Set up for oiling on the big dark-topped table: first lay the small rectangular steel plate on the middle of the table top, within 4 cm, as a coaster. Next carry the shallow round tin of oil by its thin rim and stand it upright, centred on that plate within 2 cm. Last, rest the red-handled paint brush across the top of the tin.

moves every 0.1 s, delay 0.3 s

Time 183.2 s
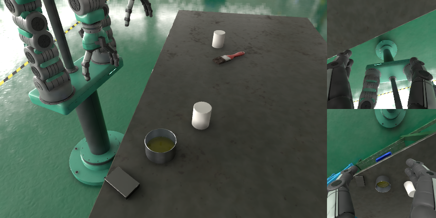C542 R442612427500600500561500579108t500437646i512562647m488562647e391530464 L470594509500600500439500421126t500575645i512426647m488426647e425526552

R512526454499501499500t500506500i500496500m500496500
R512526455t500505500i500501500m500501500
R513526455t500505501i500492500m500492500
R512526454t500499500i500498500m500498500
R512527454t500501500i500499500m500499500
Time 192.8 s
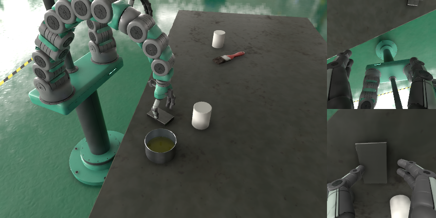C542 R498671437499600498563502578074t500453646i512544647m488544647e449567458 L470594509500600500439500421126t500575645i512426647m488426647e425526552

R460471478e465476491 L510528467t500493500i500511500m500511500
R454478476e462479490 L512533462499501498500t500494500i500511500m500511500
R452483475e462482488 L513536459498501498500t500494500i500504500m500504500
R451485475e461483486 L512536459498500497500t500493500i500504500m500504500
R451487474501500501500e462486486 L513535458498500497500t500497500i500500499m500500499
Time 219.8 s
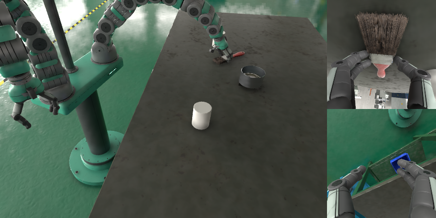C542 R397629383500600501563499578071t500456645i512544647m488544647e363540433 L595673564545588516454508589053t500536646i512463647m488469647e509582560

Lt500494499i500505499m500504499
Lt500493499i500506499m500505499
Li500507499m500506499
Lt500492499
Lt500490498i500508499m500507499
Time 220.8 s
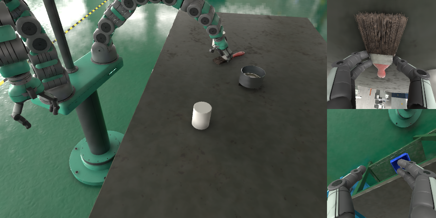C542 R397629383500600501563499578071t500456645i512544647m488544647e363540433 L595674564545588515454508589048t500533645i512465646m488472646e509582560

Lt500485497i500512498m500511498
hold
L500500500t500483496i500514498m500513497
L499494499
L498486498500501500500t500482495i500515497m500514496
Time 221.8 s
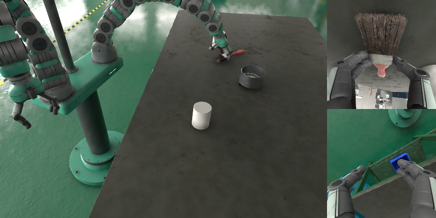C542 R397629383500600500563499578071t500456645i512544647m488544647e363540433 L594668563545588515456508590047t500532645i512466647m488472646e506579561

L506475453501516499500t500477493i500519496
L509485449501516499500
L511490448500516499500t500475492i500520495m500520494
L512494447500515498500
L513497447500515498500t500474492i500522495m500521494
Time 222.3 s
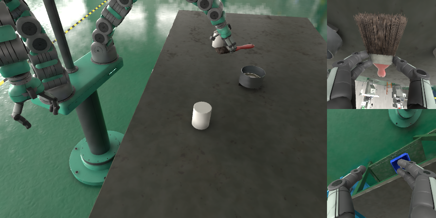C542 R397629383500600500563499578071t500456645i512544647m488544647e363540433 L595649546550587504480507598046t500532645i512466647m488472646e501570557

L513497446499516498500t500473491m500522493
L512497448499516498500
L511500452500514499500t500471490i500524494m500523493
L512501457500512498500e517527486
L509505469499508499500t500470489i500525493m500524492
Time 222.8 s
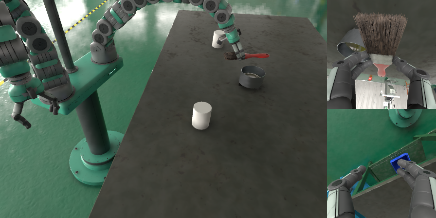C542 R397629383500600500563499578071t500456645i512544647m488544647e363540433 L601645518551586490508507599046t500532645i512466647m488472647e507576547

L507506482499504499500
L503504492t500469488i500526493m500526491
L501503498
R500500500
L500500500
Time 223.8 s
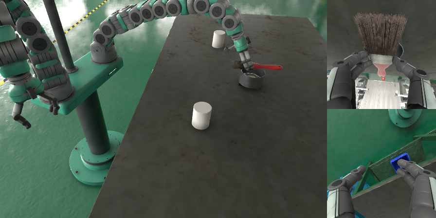C542 R397629383500600501563499578071t500456645i512544647m488544647e363540433 L607647498550585481525507596046t500532645i512466647m488472647e515589539

L503509501500500502500
L502507501
hold
hold
hold
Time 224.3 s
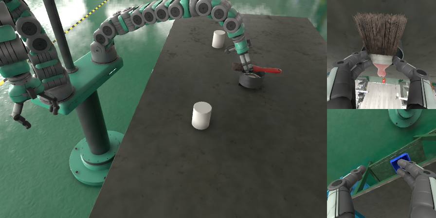C542 R397629383500600500563499578071t500456645i512544647m488544647e363540433 L608652499547586481526507596046t500532645i512466647m488472647e518593540

Lt500476493i500520496m500520494
Lt500492498i500507499m500507498
Lt500501500i500499500m500499500
Lt500501500i500499500m500499500
Lt500502500i500499500m500498500
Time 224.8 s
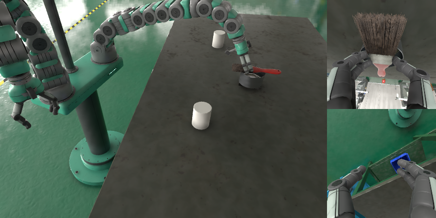C542 R397629383500600501563499578071t500456645i512544647m488544647e363540433 L608653499546586481526507596046t500532645i512466647m488472647e518594540

Lt500502500i500498500m500497500
Lt500505500i500495500m500492500
Lt500506500i500494500m500491500
Li500497500
Li500501500m500496500
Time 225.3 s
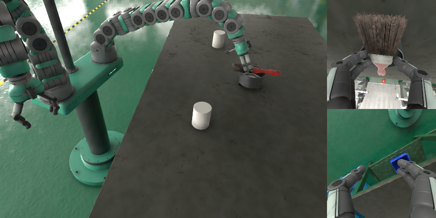C542 R397629383500600501563499578071t500456645i512544647m488544647e363540433 L608653499546586481526507596051t500535645i512463647m488470647e518594540

Lt500501501
Li500501500
hold
hold
L500494500
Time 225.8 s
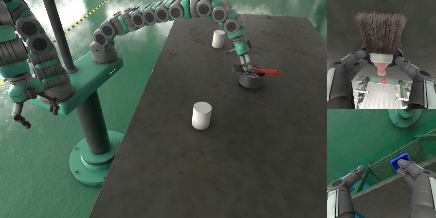C542 R397629383500600500563499578071t500456645i512544647m488544647e363540433 L608653499546586481526507596063t500541645i512460647m488461647e518594540

L499487500t500503500i500498500m500497500
L497477501t500509500i500492500m500491500
L494470502t500510500i500491500m500490500
L487467506
L479470509
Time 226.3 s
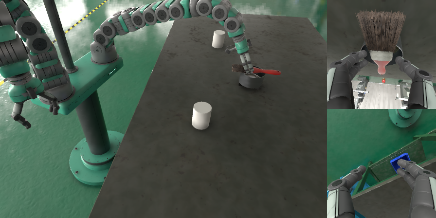C542 R397629383500600500563499578071t500456645i512544647m488544647e363540433 L608650499547586481526507596064t500541646i512460647m488460647e518593540

L472472512
L469477513
L468478514
L468480514
L471484513
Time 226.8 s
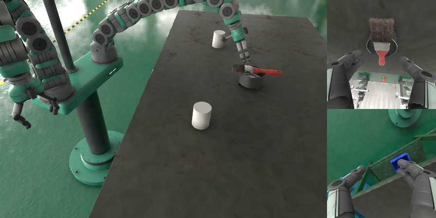C542 R397629383500600501563499578071t500456645i512544647m488544647e363540432 L600635503547586481526507596083t500551646i512451647m488451647e509578543

L478488509
L485493506
L492497503
hold
L500500500
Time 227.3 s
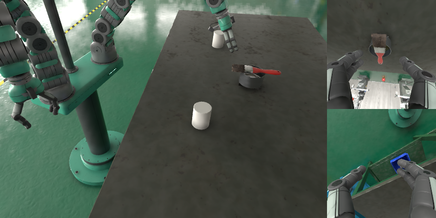C542 R397629383500600501563499578071t500456645i512544647m488544647e363540432 L585626509547586481526508596083t500551646i512451647m488450647e493561547

hold
hold
hold
hold
hold
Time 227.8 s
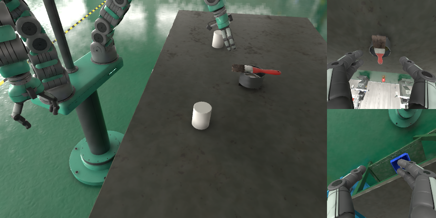C542 R397629383500600501563499578071t500456645i512544647m488544647e363540433 L583625510547586481526507596083t500551646i512451647m488450647e492560547

hold
hold
hold
hold
hold
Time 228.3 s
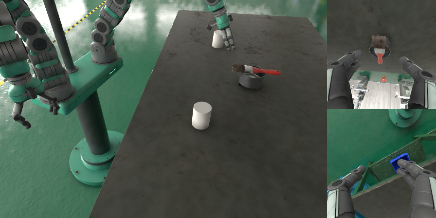C542 R397629383500600500563499578071t500456645i512544647m488544647e363540433 L583625510547586481526507596083t500551646i512451647m488450647e492560547

hold
hold
hold
hold
hold
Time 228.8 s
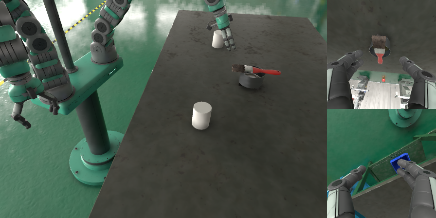C542 R397629383500600500563499578071t500456645i512544647m488544647e363540433 L583625510547586481526507596083t500551646i512451647m488450647e492560547

hold
hold
hold
hold
hold
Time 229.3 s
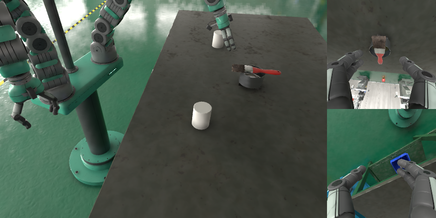C542 R397629383500600500563499578071t500456645i512544647m488544647e363540433 L583625510546586481526507596083t500551646i512451647m488450647e492560547

done
